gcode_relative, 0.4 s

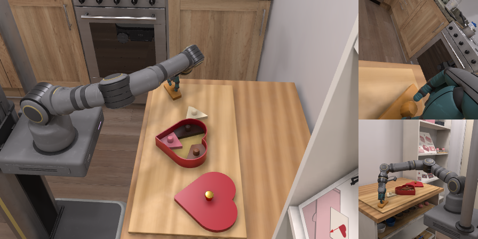R 438 283 43, 0 0 -100, -60 80 0, 18, tips 13 18 105, 13 60 105, 6 36 62. Base. Camera 527 -765 860, -4 72 -69, 100 6 0

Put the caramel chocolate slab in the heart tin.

G91 G1 X0.1 Y-0.1 Z-0.6 A0.0 B0.0 C0.0 S11.0
M100 (thumb) 0.2 6.9 0.0
M100 (index) 0.1 -5.0 0.0
